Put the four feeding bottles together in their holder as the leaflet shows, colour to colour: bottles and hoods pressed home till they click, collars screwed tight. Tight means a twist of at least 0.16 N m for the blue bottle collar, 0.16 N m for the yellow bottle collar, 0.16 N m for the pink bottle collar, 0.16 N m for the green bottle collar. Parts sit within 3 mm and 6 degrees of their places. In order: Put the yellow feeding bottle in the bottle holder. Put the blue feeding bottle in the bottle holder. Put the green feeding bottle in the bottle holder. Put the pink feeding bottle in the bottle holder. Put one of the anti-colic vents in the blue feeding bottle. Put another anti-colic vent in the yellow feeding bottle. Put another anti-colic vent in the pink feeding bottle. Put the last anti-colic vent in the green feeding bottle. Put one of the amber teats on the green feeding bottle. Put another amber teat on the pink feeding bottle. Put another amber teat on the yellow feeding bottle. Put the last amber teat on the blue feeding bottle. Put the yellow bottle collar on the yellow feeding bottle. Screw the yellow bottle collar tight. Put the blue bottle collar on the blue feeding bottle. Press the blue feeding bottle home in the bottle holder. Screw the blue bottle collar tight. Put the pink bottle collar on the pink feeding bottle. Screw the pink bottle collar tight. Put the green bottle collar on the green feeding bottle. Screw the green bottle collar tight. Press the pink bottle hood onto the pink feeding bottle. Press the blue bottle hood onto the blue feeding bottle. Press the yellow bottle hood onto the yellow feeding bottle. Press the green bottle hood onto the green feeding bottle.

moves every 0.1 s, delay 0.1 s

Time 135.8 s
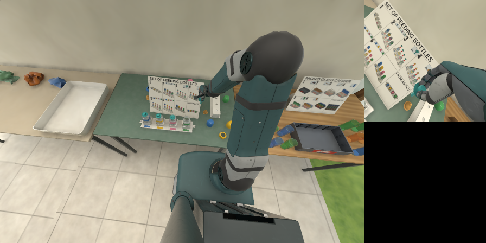C562 R526663380501600501489499599013t516533624i524560626m506562625e539538304

R447504453499486501500
R457515460499488500500
R469524470499491500500
R481529483499495501500
R490527492500498501500
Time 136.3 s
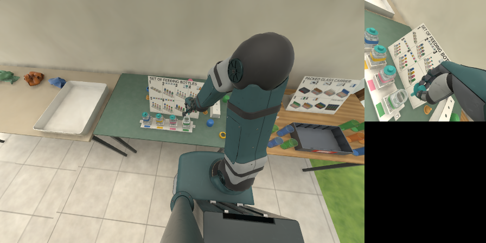C562 R507669360501600500469500595013t516533624i524560626m506562625e531536299

R495517497
hold
hold
hold
R500507500
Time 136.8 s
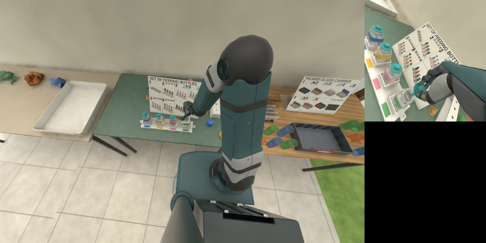C562 R505675359500600500468500595013t516533624i524560626m506562625e528540305

R500514499500501501500
R499518499500502502500
R499519499500502502500
R500520499
R500521499
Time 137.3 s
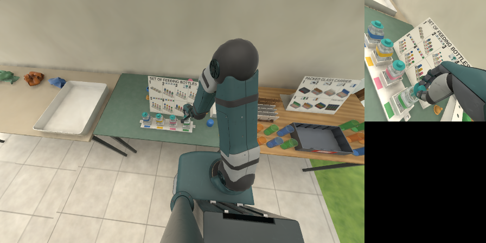C562 R504683359498600500470499595013t516533624i524560626m506562625e525545311

R500518500
R500512500t500507498i499496498m500497499
R501505500t500502500i500499500m500499500
Rt500499500i500501500m500501500
R500499500t500497500i500503500m500503500
